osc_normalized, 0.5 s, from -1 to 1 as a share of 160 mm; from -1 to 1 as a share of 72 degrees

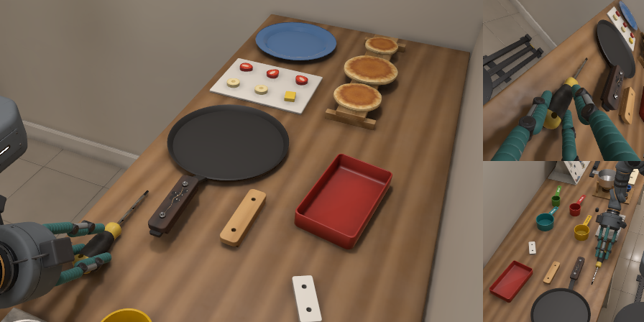R 341 71 30, -1 77 -64, -2 64 77, 39. Camera 758 -301 647, -30 70 -65, 91 40 1

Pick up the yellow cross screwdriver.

[0.003, 0.002, 0.212, -0.020, 0.006, 0.000, 0.53]
